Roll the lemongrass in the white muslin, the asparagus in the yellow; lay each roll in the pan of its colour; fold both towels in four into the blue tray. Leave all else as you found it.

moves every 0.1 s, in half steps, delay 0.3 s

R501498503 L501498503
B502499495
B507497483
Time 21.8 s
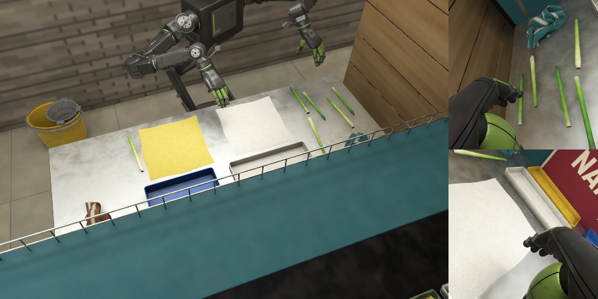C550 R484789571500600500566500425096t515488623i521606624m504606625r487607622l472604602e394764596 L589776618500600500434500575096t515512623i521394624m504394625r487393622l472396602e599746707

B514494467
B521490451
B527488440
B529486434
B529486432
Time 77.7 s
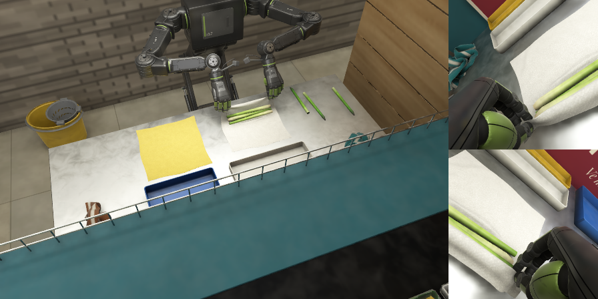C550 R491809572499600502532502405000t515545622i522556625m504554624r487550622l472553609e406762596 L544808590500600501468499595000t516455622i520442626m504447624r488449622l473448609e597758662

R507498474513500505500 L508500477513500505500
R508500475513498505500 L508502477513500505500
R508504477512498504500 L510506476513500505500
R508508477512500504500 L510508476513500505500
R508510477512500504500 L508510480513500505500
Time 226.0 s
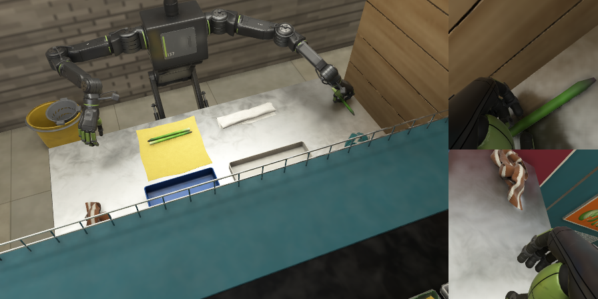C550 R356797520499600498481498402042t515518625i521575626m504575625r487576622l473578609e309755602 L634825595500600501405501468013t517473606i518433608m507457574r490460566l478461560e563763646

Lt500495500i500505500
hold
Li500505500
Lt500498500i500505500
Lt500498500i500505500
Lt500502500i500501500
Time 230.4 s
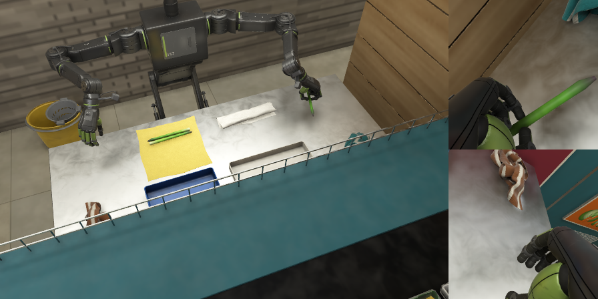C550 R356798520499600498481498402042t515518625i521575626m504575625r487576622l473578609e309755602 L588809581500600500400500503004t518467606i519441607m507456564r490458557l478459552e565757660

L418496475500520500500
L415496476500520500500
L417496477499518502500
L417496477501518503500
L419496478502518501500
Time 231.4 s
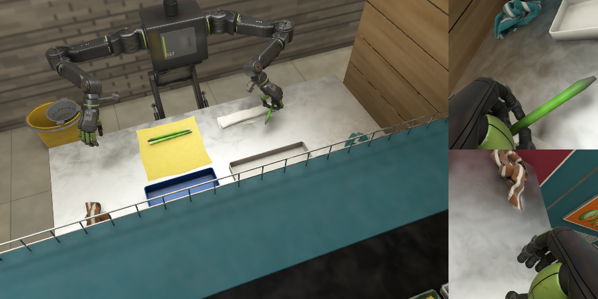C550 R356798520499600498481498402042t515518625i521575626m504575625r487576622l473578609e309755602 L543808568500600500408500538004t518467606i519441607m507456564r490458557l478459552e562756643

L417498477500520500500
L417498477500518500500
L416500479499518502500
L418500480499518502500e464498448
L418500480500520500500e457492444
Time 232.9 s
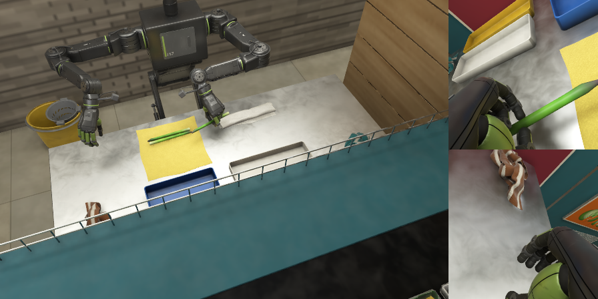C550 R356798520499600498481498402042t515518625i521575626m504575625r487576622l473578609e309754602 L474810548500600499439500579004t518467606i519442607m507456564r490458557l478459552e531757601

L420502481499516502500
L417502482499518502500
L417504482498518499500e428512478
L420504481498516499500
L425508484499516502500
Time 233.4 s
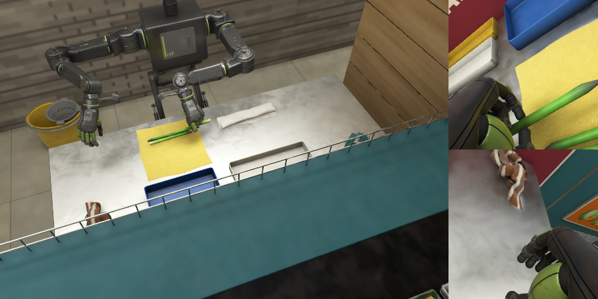C550 R356798520499600498481498402042t515518625i521575626m504575625r487576622l473578609e309754602 L451811543499600500453500588004t518467606i519442607m507456564r490458557l478459552e514757593

L443516488499512502500
L466528496499506502500
L484528501e480522499
L495522502e488528501
L501510503
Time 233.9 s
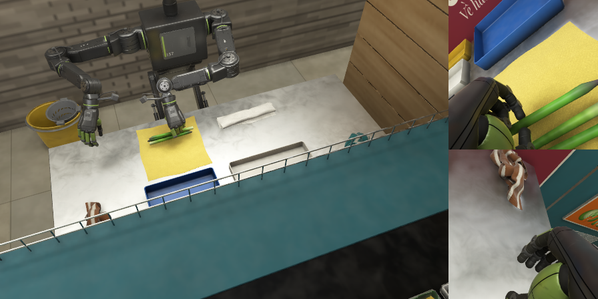C550 R356798520499600498481498402042t515518625i521575626m504575625r487576622l473578609e309755602 L432815538500600500465500594004t518467606i519442607m507456564r490458557l478459552e497760589

L501502503
hold
hold
hold
hold
L503496504
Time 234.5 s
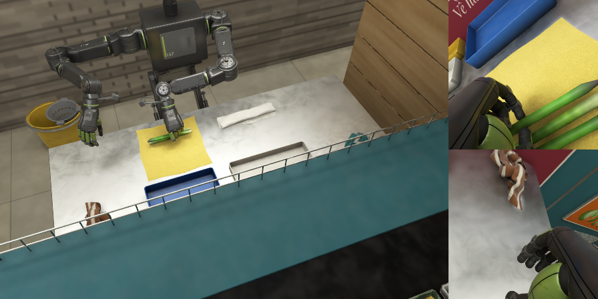C550 R356798520499600498481498402042t515518625i521575626m504575625r487576622l473578609e309755602 L431819538499600500465500594004t518467606i519442607m507456564r490458557l478459552e495764589

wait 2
L504498502
hold
Lt501498499i500503499
hold
L502502501499496497500
L503506499499494497500
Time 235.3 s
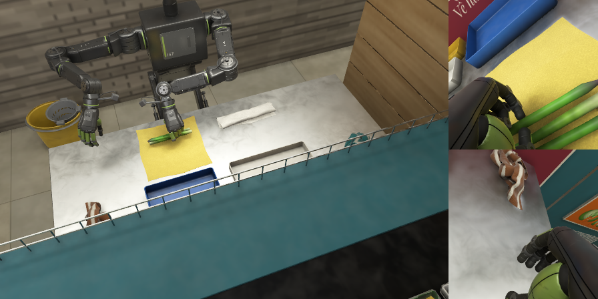C550 R356798520499600498481498402042t515518625i521575626m504575625r487576622l473578609e309755602 L431819538499600500465500594004t518467606i519442607m507456564r490458557l478459552e496764589

L504508497501494498500
L504506500500496500500
L504502502500498500500
hold
hold
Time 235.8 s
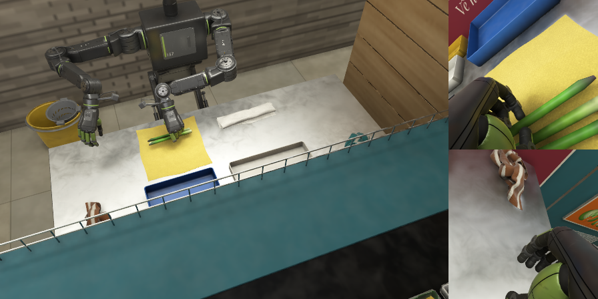C550 R356798520499600498481498402042t515518625i521575626m504575625r487576622l473578609e309755602 L431820537501600500462500593004t518467606i519442607m507456564r490458557l478459552e494765589

Li500503499
Lt500499500i500501500
Lt500501500i500499500
Lt500503500i500497500
Lt500505500i500495500
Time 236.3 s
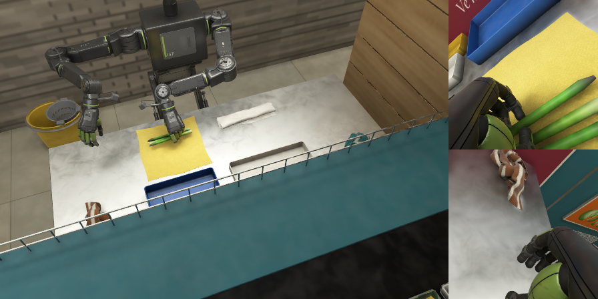C550 R356798520499600498481498402042t515518625i521575626m504575625r487576622l473578609e309755602 L432821537501600500461500592004t518467606i519442607m507456564r490458557l478459552e494765589

Lt500503500m500500501r500500501l500500501
Li499497500m500501505r500502503l500500503
Lt499500500i499498500m500500506r500503504l500500503
Lm500500506r500502504l501502504
Lm499500505l501501502
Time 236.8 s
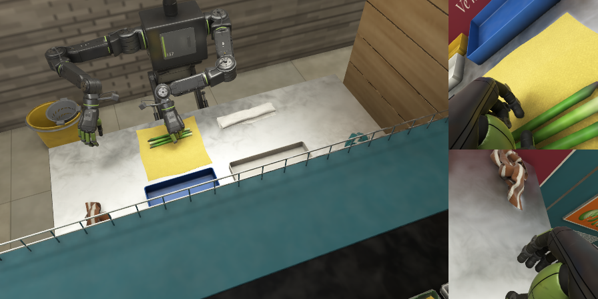C550 R356798520499600498481498402042t515518625i521575626m504575625r487576622l473578609e309755602 L432821537501600500461500592011t518472607i518437608m507456565r490458558l478459552e494765589

Lr500500502l500500502
Lr500500502l500500502
Lm500500501
L501496503r500500502
L501486503l500501501
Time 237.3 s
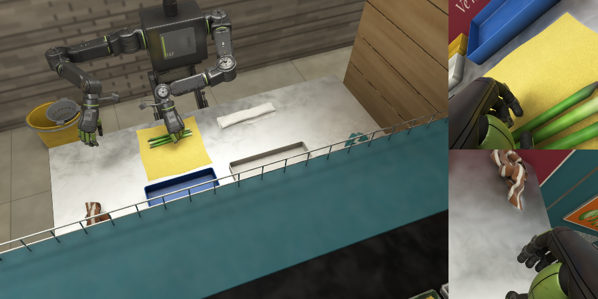C550 R356798520499600498481498402042t515518625i521575626m504575625r487576622l473578609e309755602 L432821537501600500461500592011t518472607i517434608m506457573r490461563l478460557e494765589

L503474506r500499501
L514462516
L525456529500502500500l501500501
L540462544500504500500
L552472556499506502500
L557476564497506501500e572494517
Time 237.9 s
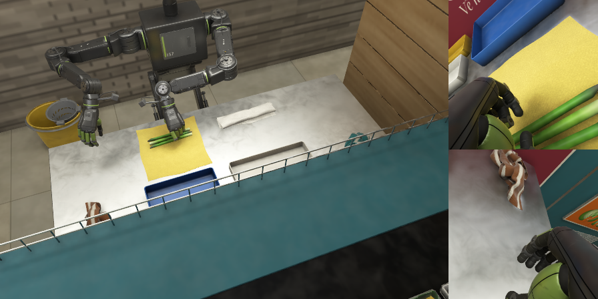C550 R356798520499600498481498402042t515518625i521575626m504575625r487576622l473578609e309755602 L433815539501600500462501592011t518472607i517434608m506457574r490460566l478461559e498761589

L554480562498506499500e561494518
L540484548501506498500e548496516
L528486533
L515494519
hold
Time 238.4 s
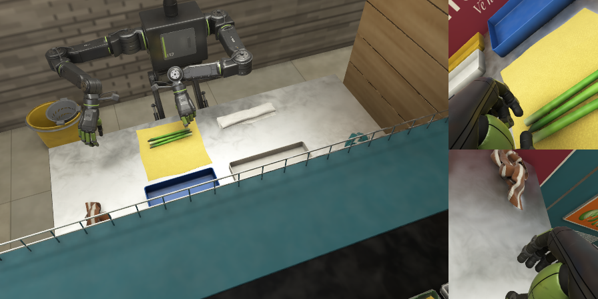C550 R356798520499600498481498402042t515518625i521575626m504575625r487576622l473578609e309755602 L445809552500600498466502594011t518472607i517434608m506457574r490460566l479461560e513759592

hold
hold
hold
Lt500503504i499496506m500500504r500500501
Lt500513513i498484515m499498519r500503512l500501504
Lt500526517i500471516m498478542r498488541l501500525
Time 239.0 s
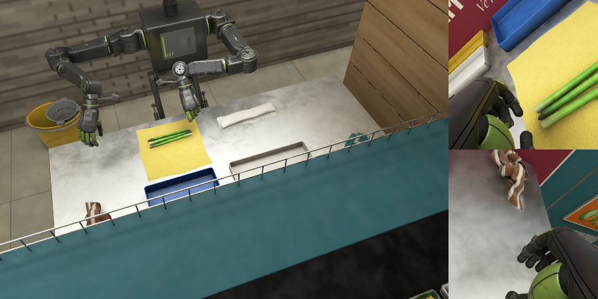C550 R356798520499600498481498402042t515518625i521575626m504575625r487576622l473578609e309755602 L449808557501600499467501594011t518472607i517434608m506457574r490460566l479461560e517758594

Lt499533511i502469508m498445544r497458553l497477545
Lt500526503i504482502m499448528r497433537l492442538
Lt498513499i504494500m500466507r499447512l492441515
Lt498505499i503497500m500483500r501478499l496461495
Lm500491499r501492499l500487495
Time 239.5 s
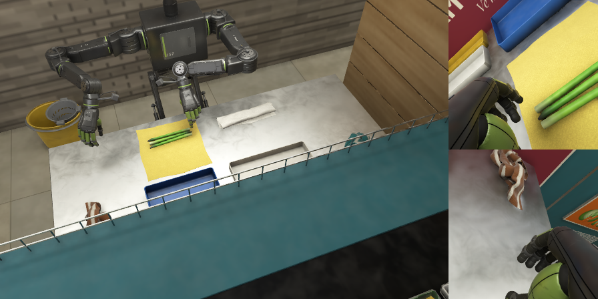C550 R356798520499600498481498402042t515518625i521575626m504575625r487576622l473578609e309755602 L449808557501600499467501594079t517503625i517400625m504420624r487434618l477450600e517758594

Ll501496498
L504498502l501497498
B499499500
L508498502l500498499 B499498500
L508498502 B498496500
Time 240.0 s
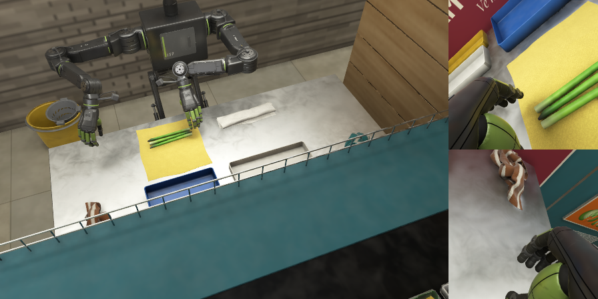C550 R356798520499600498481498402042t515518625i521575626m504575625r487576622l473578609e309755602 L449808557501600499467501594096t515512623i521396625m504394625r488393622l472398603e517758594

L512498499 B498495500
L513498500 B497494500
L516498499 B496493500
L519498499 B495492501
L521498499 B495491501
